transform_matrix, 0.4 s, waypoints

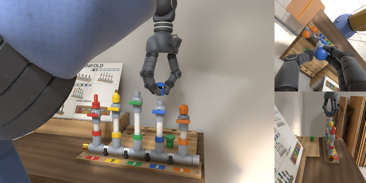R 593 -184 1083, -4 2 -100, -82 57 5, 16, tips 0 -21 176, 15 17 178, -15 17 177. Camera -35 -471 1168, 85 51 -14, 51 -86 -1
matrix: -0.573 -0.819 -0.045 0.593 -0.820 0.572 0.019 -0.184 0.010 0.047 -0.999 1.083; gripper: 0.016; thumb: 0.000 -0.021 0.176; index: 0.015 0.017 0.178; middle: -0.015 0.017 0.177

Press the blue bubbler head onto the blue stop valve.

matrix: -0.572 -0.818 -0.056 0.593 -0.820 0.572 0.017 -0.184 0.018 0.056 -0.998 1.070; gripper: 0.001; thumb: 0.000 -0.005 0.170; index: 0.015 0.004 0.173; middle: -0.015 0.007 0.173
